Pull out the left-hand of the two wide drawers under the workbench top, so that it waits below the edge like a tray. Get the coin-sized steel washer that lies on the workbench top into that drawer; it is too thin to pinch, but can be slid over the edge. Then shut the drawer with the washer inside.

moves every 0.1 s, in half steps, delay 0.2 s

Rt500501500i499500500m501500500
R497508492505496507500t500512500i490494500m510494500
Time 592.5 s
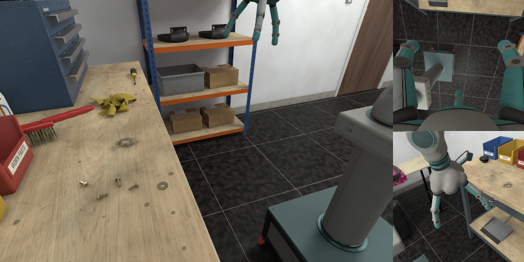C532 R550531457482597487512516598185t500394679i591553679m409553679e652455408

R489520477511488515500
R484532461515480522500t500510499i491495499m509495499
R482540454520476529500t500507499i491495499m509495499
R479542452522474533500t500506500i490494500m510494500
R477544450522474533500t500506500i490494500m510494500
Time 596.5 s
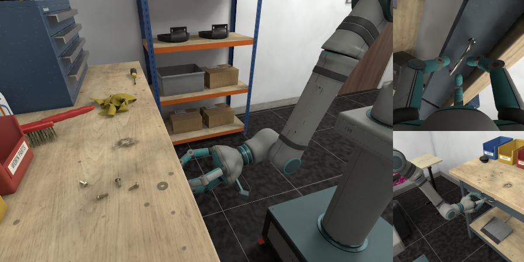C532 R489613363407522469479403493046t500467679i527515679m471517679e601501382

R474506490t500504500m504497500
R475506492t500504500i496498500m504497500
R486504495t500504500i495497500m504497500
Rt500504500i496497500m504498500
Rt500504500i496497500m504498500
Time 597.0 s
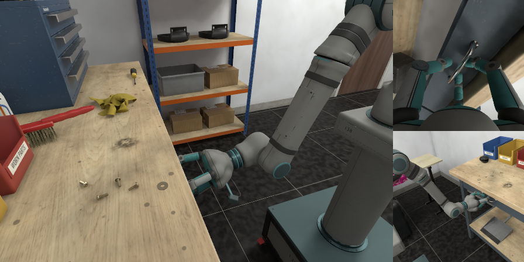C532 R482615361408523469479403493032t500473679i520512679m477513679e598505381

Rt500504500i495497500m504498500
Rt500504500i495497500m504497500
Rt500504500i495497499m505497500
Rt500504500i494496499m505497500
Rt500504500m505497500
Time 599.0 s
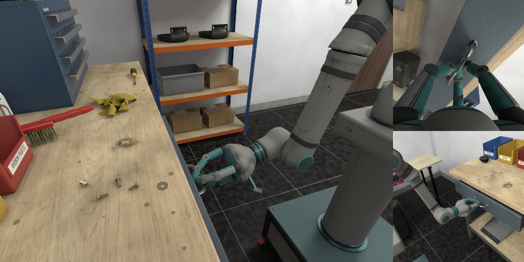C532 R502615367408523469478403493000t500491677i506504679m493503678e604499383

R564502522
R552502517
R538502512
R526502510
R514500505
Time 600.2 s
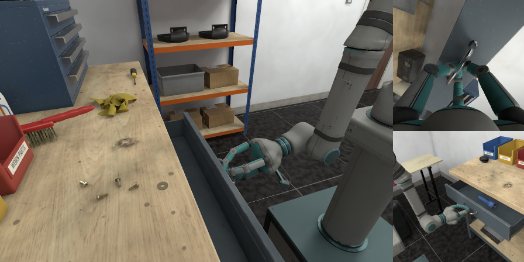C532 R522615374408523469479403493000t500491677i506504679m493503678e610495385

Rt500481503
Rt500489502i514508503m487508503
Ri505503501m495503501
hold
hold
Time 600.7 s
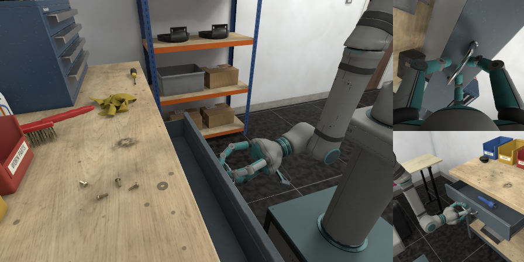C532 R522615374408523469478403493041t500470679i526515679m474515679e610495385

R500500500
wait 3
R535490512t500505500i496498500m504497500
R565478520501500501500
R549450511513496506500t500505500i496498500m505497500
R515422495526492513500t500505500i496497500m505497500
R492412479531490517500t500505500i496497500m505497500
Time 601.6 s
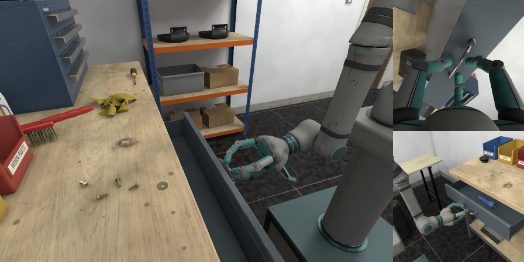C532 R529613376407523470479403492036t500473679i524514679m476514679e613492386

R477416472531490517500t500505500i496497500m505497500
R462424464531490514500t500505500i496498500m505497500
R452432457532488509500t500505500i496498500m505497500
R443442452533488505500t500505500i495498500m505497500
R439452451534490501500t500505500i495497500m505497499
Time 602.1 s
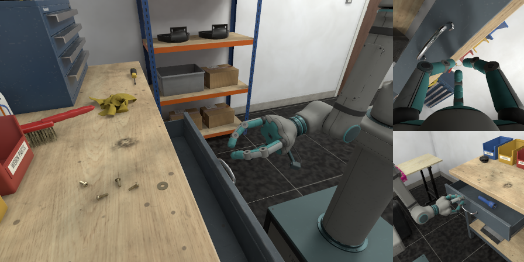C532 R527591371407519467493407465021t500480679i519511679m483510679e627477389

R438462453534490495500t500505500i495497500m506497499
R439470454533488490500t500505500i495497500m505497500
R444476458532488485500t500505500i495497500m504498500
R447480461529488483500t500505500i495497500m505497500
R447484463527488481500t500505500i495497500
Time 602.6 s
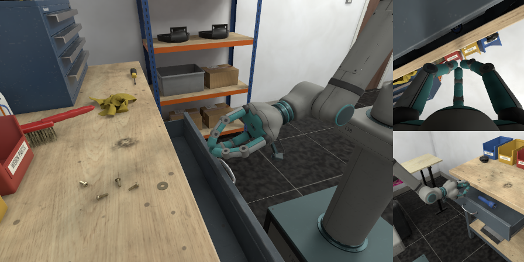C532 R510579357411531465498423436005t500488679i512507679m490505679e633470390

R448486465529488480500t500504498i496497497m505497497
R451488467527486479500t500506497i493496496m507496496
R454492467526486477500
R454494470524486476500m507495496
R456494469523486475500
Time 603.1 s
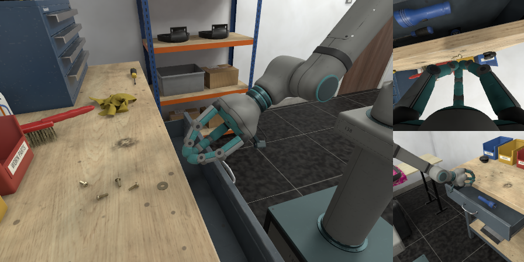C532 R496576347423554466496443418000t500491680i509505680m492505680e629468388

R457496473523484475500t500506497
R459496471523484475500t500505497m507496496
R459498471520484475500m506496496
R459498471520482475500
R459500474518482476500
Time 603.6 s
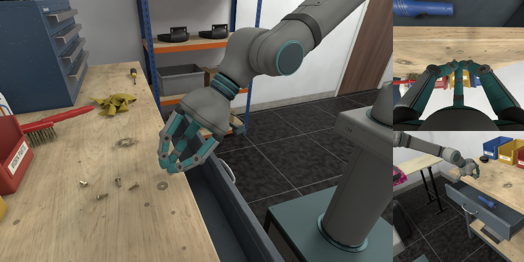C532 R484576339443577472498464407000t500491680i509505680m492505680e617473382

R460502475517482478500m506497496
R466504478513484479500
R475502483508488485500
R488500492504492493500t500504498
R496500499
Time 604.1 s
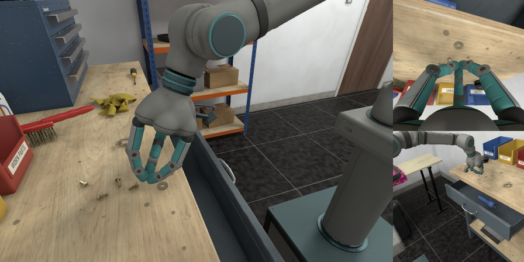C532 R474577332465591478507479402000t500491679i509505680m492505680e600488374

hold
hold
R500522500500502500500m506497497
R497542500
R499546499500502500500
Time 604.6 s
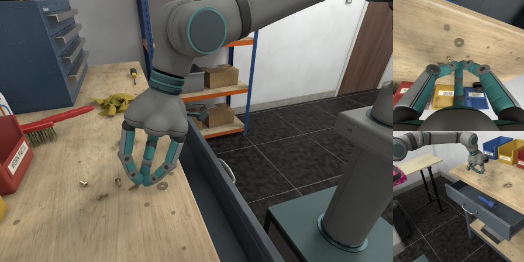C532 R473577331469593479510481402000t500491679i509505680m492505680e596492373

R500528500
R512518508
R524516516501500499500t500509495i488493492m512493492
R534516522t500520487i475484480m526485479
R540516525503500497500t500530478i464477465m538478464
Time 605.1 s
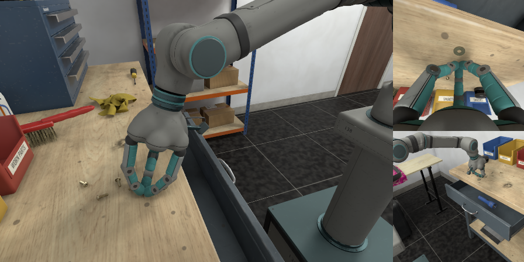C532 R473584332468592479509481402000t500492679i508506680m492506680e596493373

R543514527t500530478i463477464m539477463
R546514530502500494500
R546512530
R546512527502500494500t500530479m539476463
R544512526502500494500
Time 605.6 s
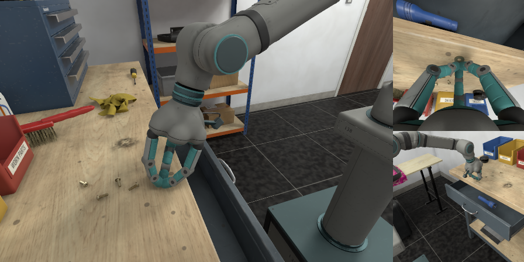C532 R482585338469593480509482402000t500494678i506506678m493505679e602485377

R543512527502500494500
R543512527504500496500
R540514525504500496500
R526512515
hold
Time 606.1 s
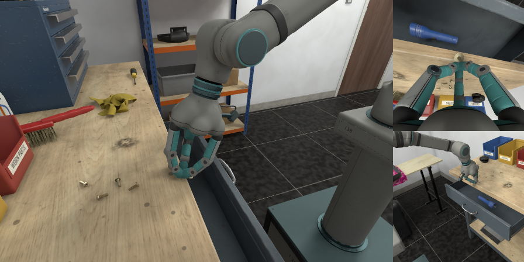C532 R493585345471594481508483402000t500495678i506504678m493506680e610478380

hold
Rt500530478
hold
hold
Rt500528479i465479467m537477465
